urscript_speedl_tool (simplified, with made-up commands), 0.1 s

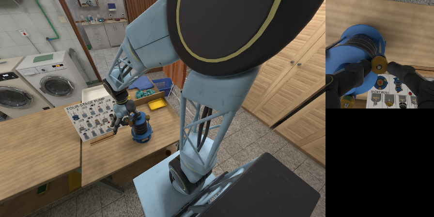R -206 557 404, 0 100 0, -87 0 -50, 24, tips 0 -26 175, 30 103 172, 0 21 177, -30 105 172. Base. Camera 1631, 0 73 68, 100 0 0

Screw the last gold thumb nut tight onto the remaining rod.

speedl(in_tool([0.000, 0.000, 0.000, 0.00, 0.00, 1.53]), a=5)
rq_move(240)
set_thumb([0.000, 0.000, 0.000])
set_index([0.000, 0.000, 0.000])
set_middle([0.000, 0.000, 0.000])
set_ring([0.000, 0.000, 0.000])
set_base([0.000, 0.000, 0.00])
